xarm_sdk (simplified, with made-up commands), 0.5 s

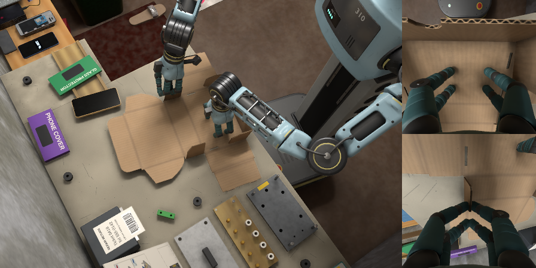R 587 -93 69, 26 18 -95, -5 98 17, 0, tips 19 -6 130, 19 7 131, -19 5 130, -19 -4 130. L 466 42 17, 0 0 -100, -1 100 0, 50, tips 19 33 131, 19 -33 131, -19 -33 131, -19 34 131. Base. Camera 745 471 1114, -18 -35 -92, -93 35 5
right.set_servo_cartesian([587.1, -93.1, 68.6, 169.7, 15.1, -179.6])
right.set_gripper_position(0)
right.move_thumb(18.5, -5.5, 129.6)
right.move_index(18.6, 6.6, 130.9)
right.move_middle(-18.6, 5.1, 130.4)
right.move_ring(-18.6, -4.0, 130.2)
left.set_servo_cartesian([465.5, 42.1, 17.1, -179.9, 0.2, -179.6])
left.set_gripper_position(379)
left.move_thumb(18.7, 33.5, 130.8)
left.move_index(18.6, -32.5, 130.8)
left.move_middle(-18.6, -33.4, 130.9)
left.move_ring(-18.6, 33.7, 130.9)
base.move(0.0, 0.0, 0.0)

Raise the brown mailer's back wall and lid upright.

right.set_servo_cartesian([544.5, -93.4, 73.4, 167.0, 19.1, -179.6])
right.move_thumb(18.6, 20.6, 111.1)
right.move_index(18.6, -32.4, 97.6)
right.move_middle(-18.6, -32.6, 97.4)
right.move_ring(-18.6, 34.9, 96.3)
left.set_servo_cartesian([465.7, 43.9, 3.9, -180.2, 0.2, -179.5])
left.set_gripper_position(399)
left.move_thumb(18.6, 34.9, 132.0)
left.move_index(18.6, -34.0, 131.9)
left.move_middle(-18.6, -32.8, 131.2)
left.move_ring(-18.6, 32.3, 131.4)
base.move(0.0, -0.1, 0.0)
